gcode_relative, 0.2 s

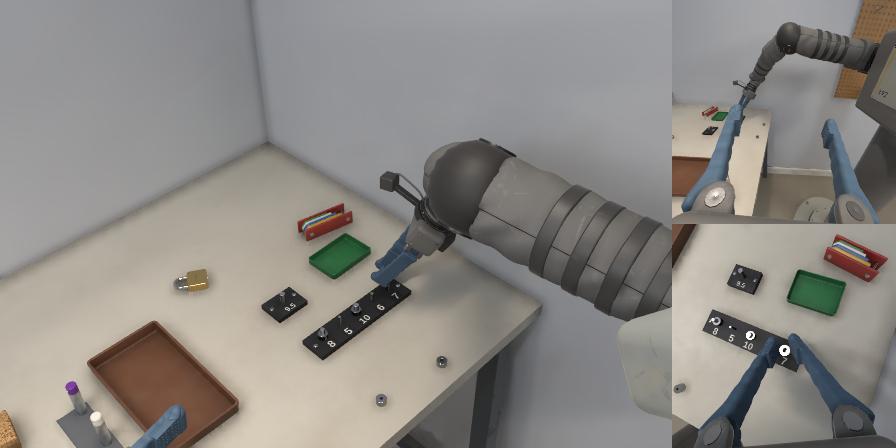R 680 -358 57, 46 26 -85, 49 -87 0, 15. L 420 143 319, -3 -100 -7, -100 3 -8, 124. Camera 63 299 902, 58 -52 -63, -70 -72 -5

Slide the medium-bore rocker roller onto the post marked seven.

T1 G91 G1 X-0.3 Y-0.3 Z-1.4 A0.1 B0.0 C-0.1 S0.4
